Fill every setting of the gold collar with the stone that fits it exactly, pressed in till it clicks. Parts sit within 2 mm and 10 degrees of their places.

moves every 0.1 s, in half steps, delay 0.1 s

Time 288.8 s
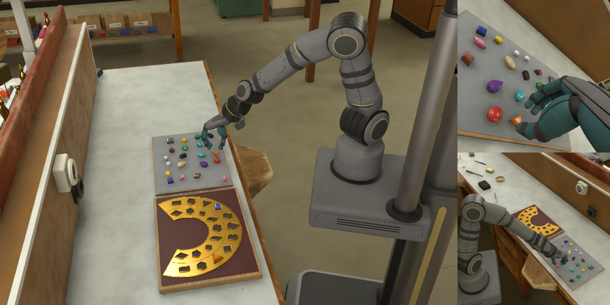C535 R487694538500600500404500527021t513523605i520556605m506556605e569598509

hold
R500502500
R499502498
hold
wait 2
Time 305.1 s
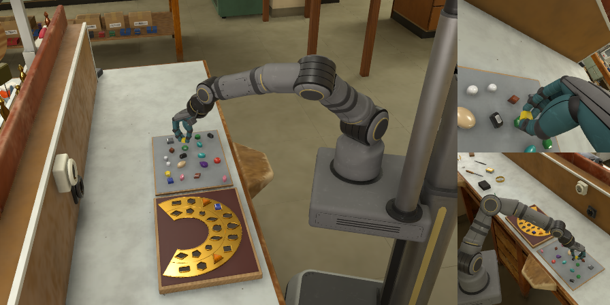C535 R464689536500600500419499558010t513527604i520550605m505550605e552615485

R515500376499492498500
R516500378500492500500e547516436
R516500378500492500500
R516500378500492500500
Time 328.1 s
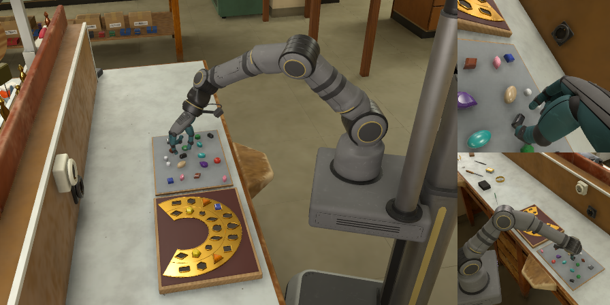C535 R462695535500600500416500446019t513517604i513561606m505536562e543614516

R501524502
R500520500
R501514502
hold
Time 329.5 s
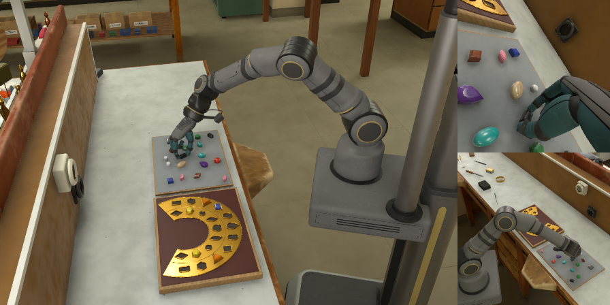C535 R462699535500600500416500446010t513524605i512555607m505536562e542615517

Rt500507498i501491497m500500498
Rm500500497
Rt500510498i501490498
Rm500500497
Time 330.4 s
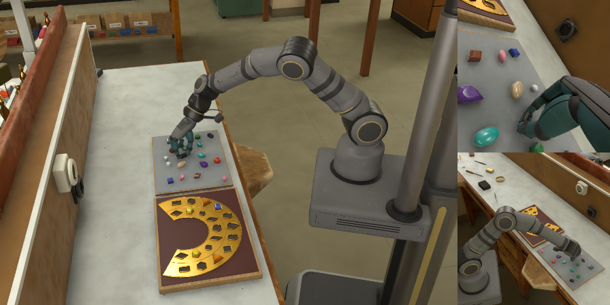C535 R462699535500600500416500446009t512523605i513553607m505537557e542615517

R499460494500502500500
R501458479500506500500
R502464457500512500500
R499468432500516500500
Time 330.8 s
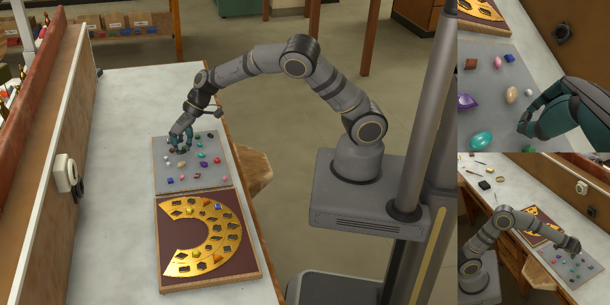C535 R462693533500600500415500447009t513523605i513553607m506537555e545612515

R499474408500518500500
R501484389500520500500
R502494376500520500500e535480442
R504498370500522500500
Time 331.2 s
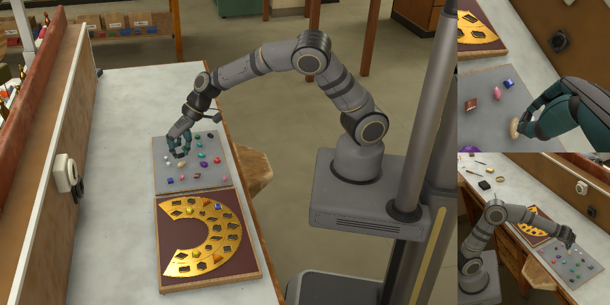C535 R462689517500600500410500457009t513523605i513553607m506537555e552607507

R503500369500520500500
R502502371500520500500
R501506378500520500500
R501510389500522500500
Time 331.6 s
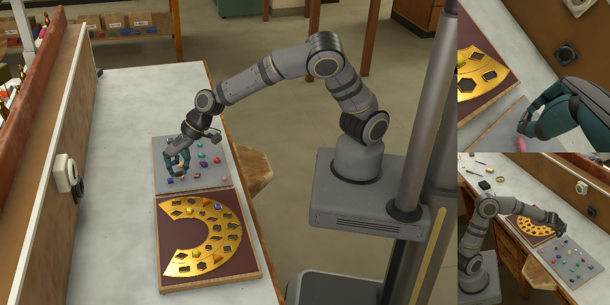C535 R462689494500600500405500469009t513523605i513553607m506537555e556607496

R501512411500520500500
R502512437500516500500
R501510464500512500500
hold
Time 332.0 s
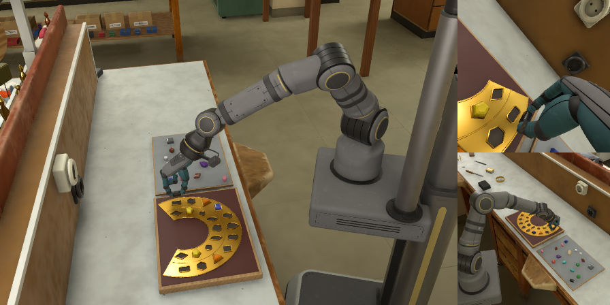C535 R463691480501600500402501479009t513523605i513553607m505537555e558609488

hold
hold
R499500503
hold
R499502503499502503500
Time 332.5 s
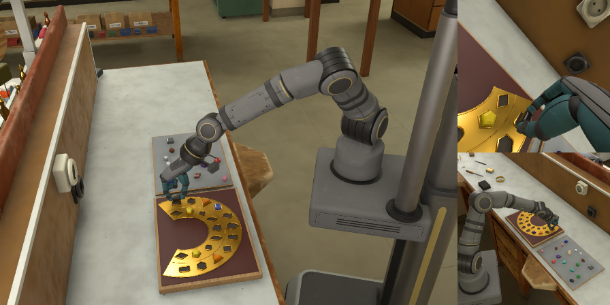C535 R463692477501600500402501482009t513523605i513553607m506537555e558610486

R499504503497502504500
R499506503497502504500
R497510504
R499512503
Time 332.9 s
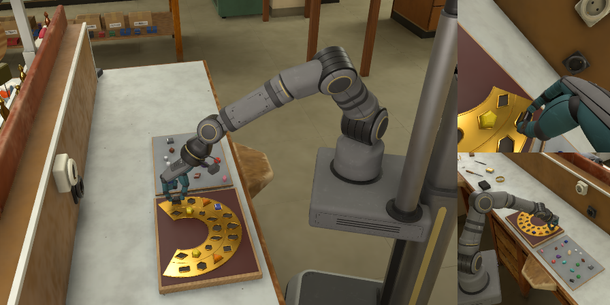C535 R462693477499600499401499483009t513523605i513553607m505537555e558610487

R499512503
R501510502
hold
hold
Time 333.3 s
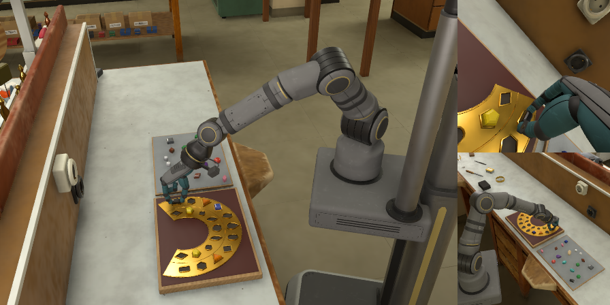C535 R462695477499600499401498483009t513523605i513553607m506537555e557610487

hold
R500500500t501505499i501495499
Rt500501500i500500501
R501498502t500499500i500501500
R501496502t500498500i500501499
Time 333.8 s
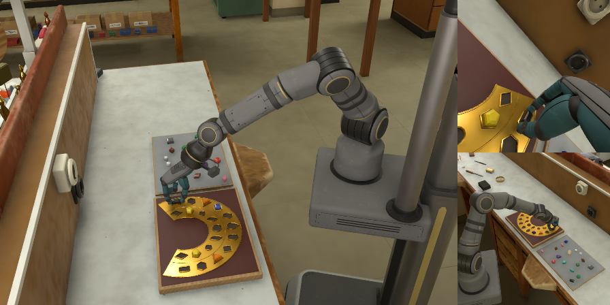C535 R462695477499600499401499483010t513523605i512555607m505537555e557610487

Rt500497500i500502499
R501492502t500497500
R499482503499500494500t500493499i500508499m500500502e504506485
R502474504503500488500t500496499i500506499m500501503e506510480
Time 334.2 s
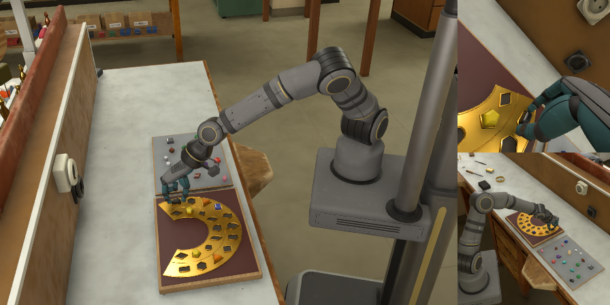C535 R463694477500600499401499483016t512519605i513558606m505537556e557610486

R517478508505500482500t500499499i500504499m500500504
R532488512505502482500m500500505
R530496512502502486500i500499500
hold
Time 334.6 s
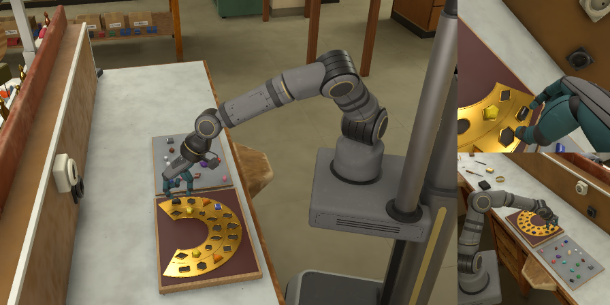C535 R467691479509600501402509484019t512517604i513562605m506537561e559610484

R504500505
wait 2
R501504502m500500501
R503508501
R503514501
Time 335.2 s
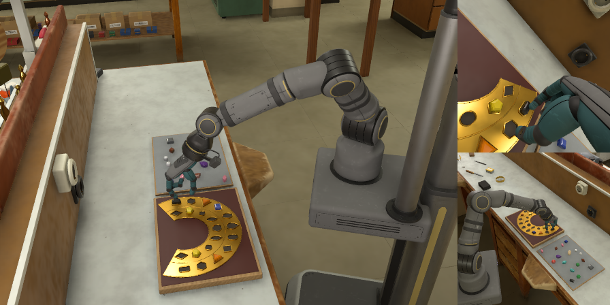C535 R467691479511599502402511484019t512517604i513561605m506537562e560610484

R501516502
R501520502
R501522502
R501524502
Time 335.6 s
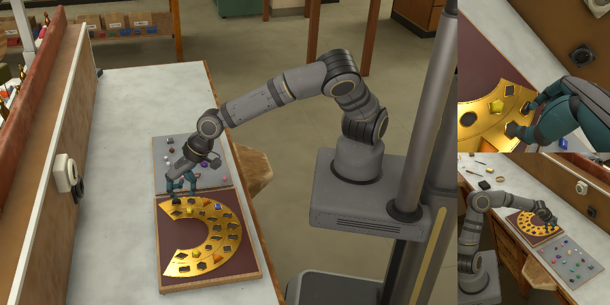C535 R467692479509600501402509484018t512517604i513560605m506537563e559610484

R503526501
Ri500503501
hold
hold
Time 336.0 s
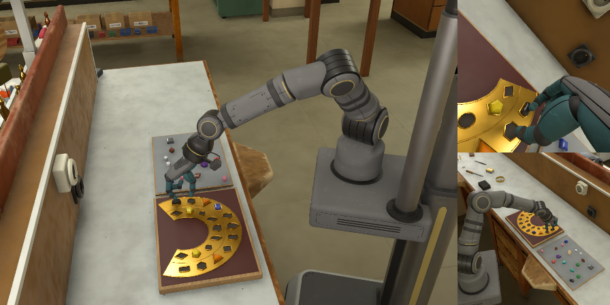C535 R467692479508600501402508484017t512517604i513558604m506537563e559610484

R505504502t500504500i500499501
R504488505502498495500m500500499
R500482513503494496500t501506499i501496500m500500497
R492482530500490500500t501506499i501494499
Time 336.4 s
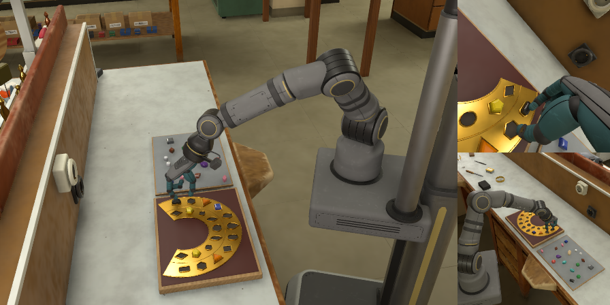C535 R467691479510600502402510483013t513521604i513557605m506537561e560610485

R483486554499486503500i500495499m500500497
R476490575499482503500t499498501i499502501m500500502
R468492597500480504500t500499500i500499500
R462496613498480505500t500497501i500503501m500500502e456506556
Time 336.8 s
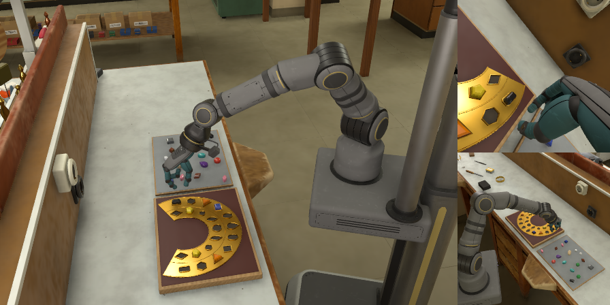C535 R463689491508600503404508473010t513523604i513555605m506536561e555609493

R459498621498480505500m500500501
R458500623498480505500
R460502622498480505500
R462508622496480506500
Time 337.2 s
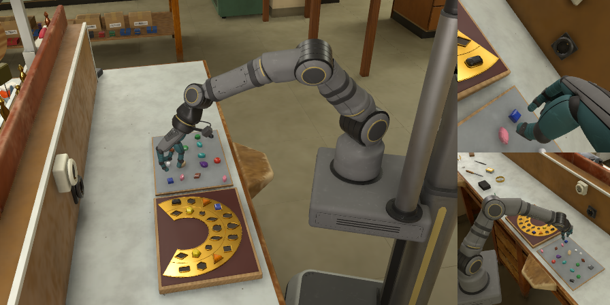C535 R456689512505600502408505462013t513521605i513557606m506536562e547612503

R464514612496480506500
R470518596496480506500
R477522570498482505500
R484522547497486504500
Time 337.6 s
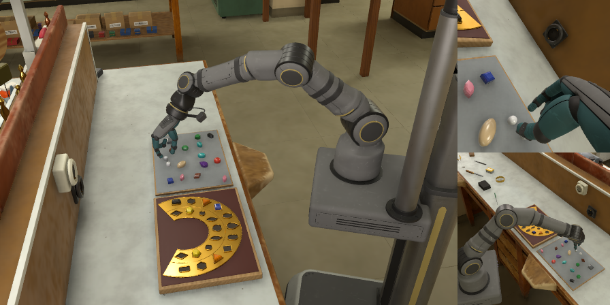C535 R450692529501600501413501451013t513521605i513557606m506536562e538619514

R492516526499490503500
hold
hold
hold
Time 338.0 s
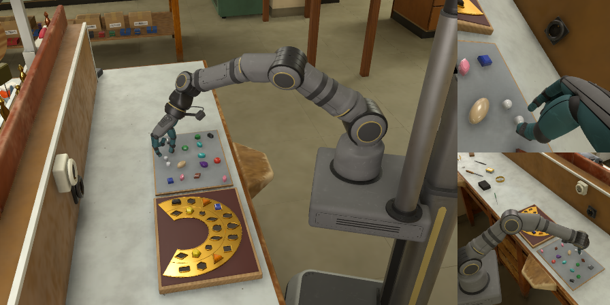C535 R449694532500600500415500447013t513521605i513557606m506536562e536622517

R500502500500516500500
R500504500500528500500e507490477
R500510500500534500500
R501514502500530500500
R501518502500520500500
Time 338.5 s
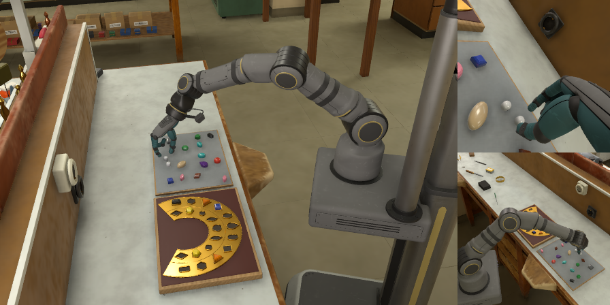C535 R449695532500600500408500460013t513521605i513557606m506536562e537620513

R501518502
R501516502
R501514502
hold
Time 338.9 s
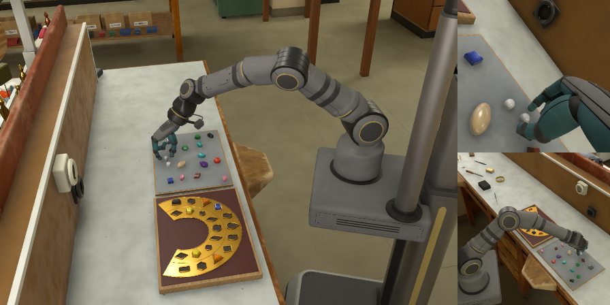C535 R449698532500600500406500466013t513521605i513557606m506536562e537620513

R500504500
hold
hold
Rt500506500i500494500
hold
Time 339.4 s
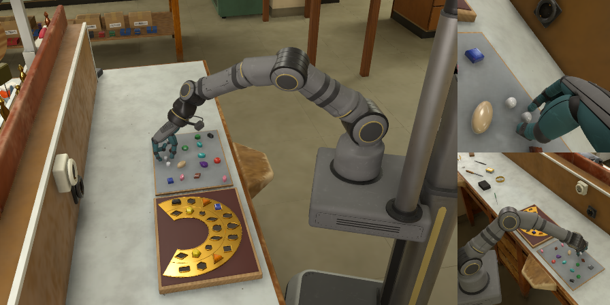C535 R449699532500600500406500466011t513523605i513556606m506536562e537621513

Ri500493500
Rt500505500i501492500
Rt500504500i501492500
Rt500501500i501495499
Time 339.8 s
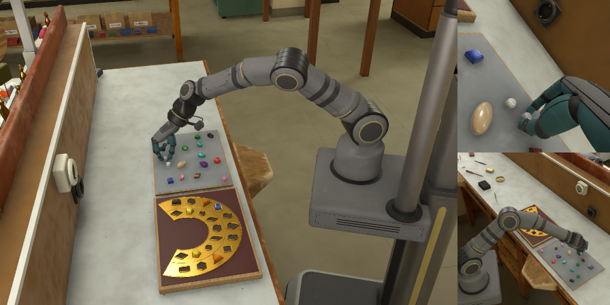C535 R449699532500600500406500466003t513528605i513551607m506536562e537620513

Rt500504498i501492497
Rt500507497i501491496m500500497
Rt500509497i501491497
hold
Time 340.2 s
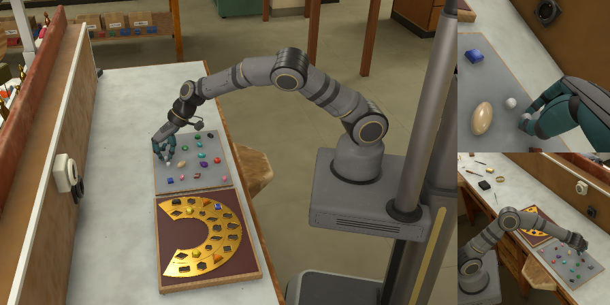C535 R449699532500600500406500466003t513527604i513549606m506536560e537621513

Rm500500497
Rt501508499
hold
Rt501508498m500500498
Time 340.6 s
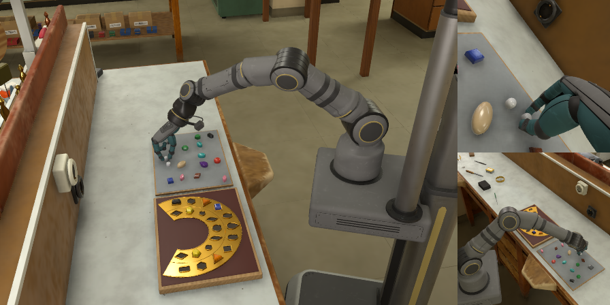C535 R449699532500600500406500466003t513527605i513549606m506537557e537621513

R501492502
R501472502
R504458494
R509456482
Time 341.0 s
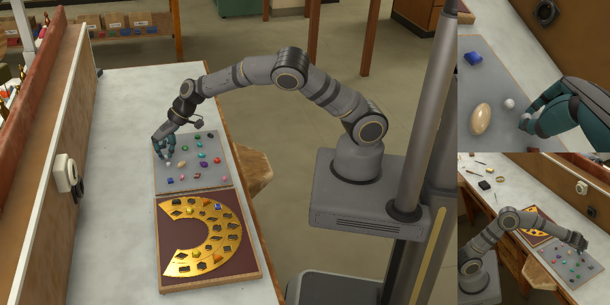C535 R449695532500600500406500466003t513528605i513549606m506537556e538619512

R519464460
R530468437
R542476414500498500500
R551484397
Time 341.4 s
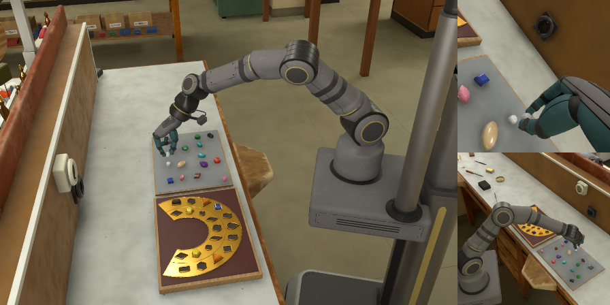C535 R454690522500600500406500466003t513528605i513549606m506537556e545613508

R557494385499496498500e559458457
R559498380e560464459
R560500377e558470464
R560500377500498500500e559474470
